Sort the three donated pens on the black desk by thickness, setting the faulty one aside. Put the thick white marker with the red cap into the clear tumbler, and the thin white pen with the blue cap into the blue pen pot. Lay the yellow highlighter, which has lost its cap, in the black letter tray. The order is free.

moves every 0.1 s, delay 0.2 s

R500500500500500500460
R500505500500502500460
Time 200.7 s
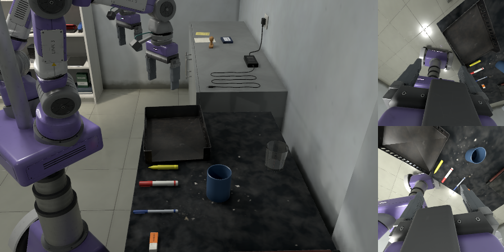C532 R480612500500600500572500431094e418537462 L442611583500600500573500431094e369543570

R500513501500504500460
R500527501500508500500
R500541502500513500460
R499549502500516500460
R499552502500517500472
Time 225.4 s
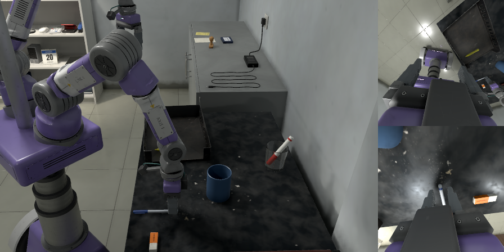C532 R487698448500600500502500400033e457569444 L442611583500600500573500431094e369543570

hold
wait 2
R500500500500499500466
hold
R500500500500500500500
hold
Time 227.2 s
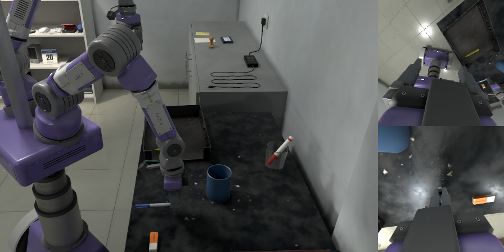C532 R490691449507600500502500400008e455565446 L442611583500600500573500431094e369543570

R522474507500502486500
R518479506499501489500
R517481506499501490500
R519478507500501489500
R521474507500502487500
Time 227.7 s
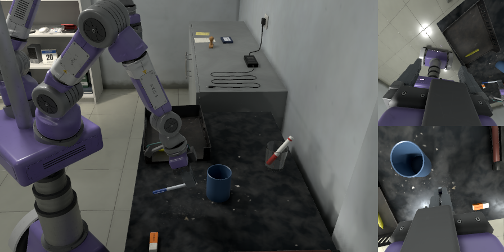C532 R503675454533594498499498400008e450553459 L442611583500600500573500431094e369543570

R523471507499502485500
R527467508498502483500
R529464509498502482500
R530463509499502481500e490492510
R529465509499502481500
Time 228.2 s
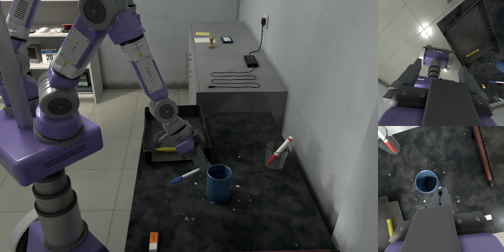C532 R515661458555583496495498400008e447547471 L442611583500600500573500431094e369543570

R527471510499502481500
R526478512499502481500
R525488513499502481500
R522496512499502482500
R515501509499502486500
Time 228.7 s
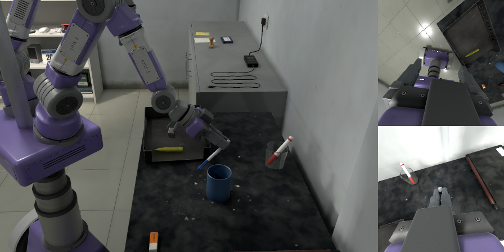C532 R528645462578562492491499400008e445545478 L442611583500600500573500431094e369543570

R509501506500501491500
R504500503
R501500501
R500500500500500500500
hold
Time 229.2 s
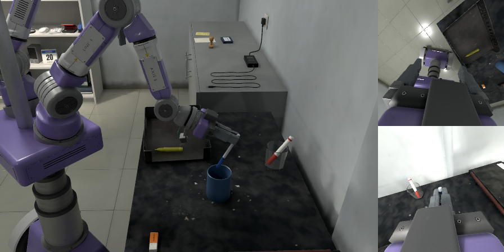C532 R537643467590541489488500401008e454551487 L442611583500600500573500431094e369543570

R499502500
R499507500
R498514501
R497525501
R496533500
R496537500
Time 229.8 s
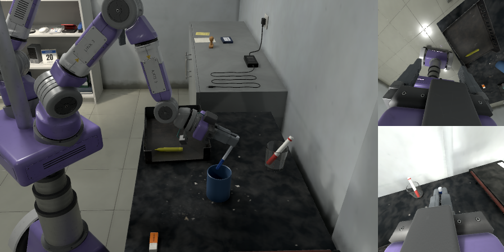C532 R536646468591541489488500401008e456554488 L442611583500600500573500431094e369543570

R496536501
R496532501
R497527500
R498520500
R499513500
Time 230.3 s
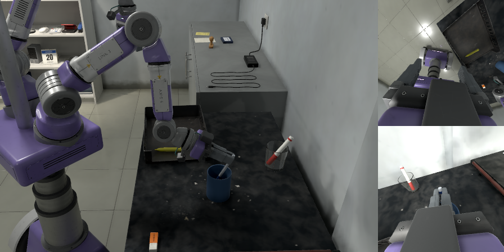C532 R534664468591541489488500401008e469569494 L442611583500600500573500431094e369543570

R500506500
hold
hold
R500500500500500500532
hold
hold
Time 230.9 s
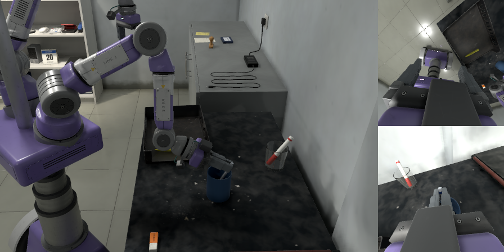C532 R534670468591541489488500401008e472575496 L442611583500600500573500431094e369543570

hold
hold
hold
hold
R497496501
R493491501
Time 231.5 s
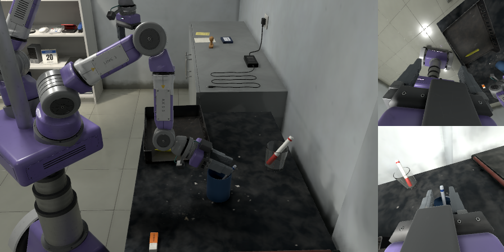C532 R534670468591541489488500401040e472575496 L442611583500600500573500431094e369543570

R486483502500500501500
R478475502500500503500
R477471503501500508500
R481473502502500513500
R485477502502500515500
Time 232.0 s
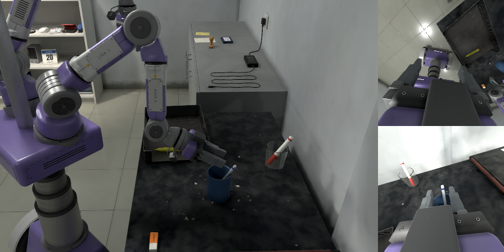C532 R527662469589544489488500401040e467566494 L442611583500600500573500431094e369543570

R487479501501500516500
R488480501501500516500
R488480501502500516500e460476477
R489484501502500513500
R492489502502500509500
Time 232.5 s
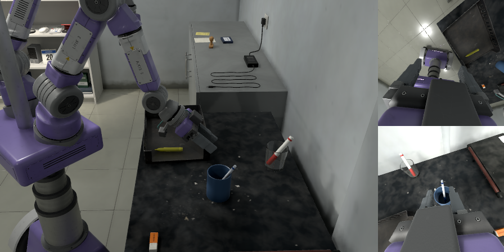C532 R519650469574567491488499401040e445545481 L442611583500600500573500431094e369543570

R496495502501500505500
hold
hold
hold
hold
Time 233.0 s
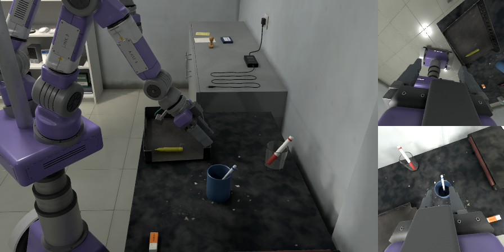C532 R516646470565575493488500401040e435540476 L442611583500600500573500431094e369543570

hold
hold
hold
hold
hold
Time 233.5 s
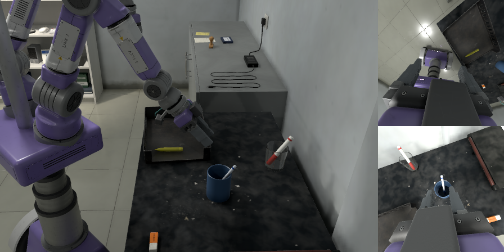C532 R516646470565575492488500401040e435540476 L442611583500600500573500431094e369543570

hold
hold
hold
hold
hold
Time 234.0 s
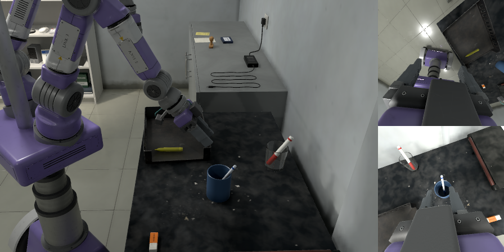C532 R516646470565575492488500401040e435540476 L442611583500600500573500431094e369543570

done
